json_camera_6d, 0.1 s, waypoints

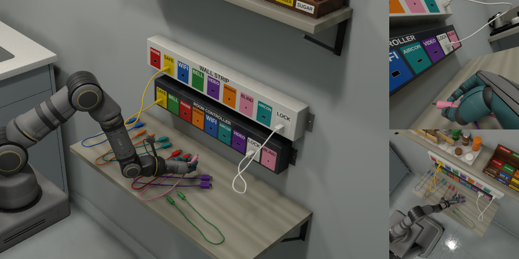R -6 103 1808, 53 -15 84, 82 33 -46, 3, tips 12 27 104, 13 48 106, 5 37 55. Base. Camera 1139, 3 -83 -55
{"arm": {"position": [-0.006, 0.103, 1.808], "rotation": [0.208, -0.931, -0.301, 0.824, 0.333, -0.459], "gripper": 0.003, "thumb": [0.012, 0.027, 0.104], "index": [0.013, 0.048, 0.106], "middle": [0.005, 0.037, 0.055]}, "base": [0.000, 0.000, 0.000]}

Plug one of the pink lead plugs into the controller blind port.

{"arm": {"position": [-0.033, 0.055, 1.753], "rotation": [0.006, -0.758, -0.652, 0.970, 0.163, -0.181], "gripper": 0.000, "thumb": [0.015, 0.038, 0.101], "index": [0.015, 0.037, 0.102], "middle": [0.005, 0.037, 0.055]}, "base": [0.000, 0.000, 0.000]}
